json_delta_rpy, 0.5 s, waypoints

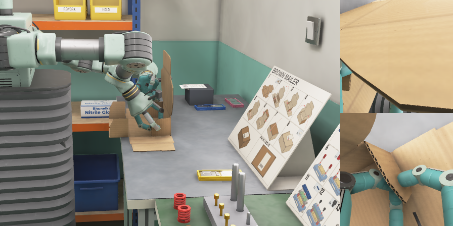R 522 -17 779, 58 -4 -81, -74 -44 -51, 1, tips 0 -8 130, 11 4 132, -6 3 131. L 520 186 857, -14 -97 -21, 31 -25 92, 31, tips 0 25 132, 19 -9 131, -21 -12 132. Base. Camera 214 -1596 1288, 21 94 -27, 98 -21 2

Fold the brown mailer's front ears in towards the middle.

{"right": {"position": {"x": -46.2, "y": 0.0, "z": 52.5}, "rotation": {"roll": 0.1, "pitch": 0.2, "yaw": -0.2}, "grip": 0.19, "thumb": {"thumb_x": 0.0, "thumb_y": -14.2, "thumb_z": 2.5}, "index": {"index_x": 7.1, "index_y": 7.4, "index_z": -0.1}, "middle": {"middle_x": -12.5, "middle_y": 7.8, "middle_z": 1.4}}, "left": {"position": {"x": -0.2, "y": -0.4, "z": -2.7}, "rotation": {"roll": 0.0, "pitch": 0.5, "yaw": -0.1}, "grip": 0.26, "thumb": {"thumb_x": 0.0, "thumb_y": 0.1, "thumb_z": 0.0}, "index": {"index_x": 5.5, "index_y": -8.5, "index_z": 3.0}, "middle": {"middle_x": -0.1, "middle_y": -0.1, "middle_z": -0.1}}, "base": {"forward": -0.1, "left": -0.1, "turn_left": 0.0}}
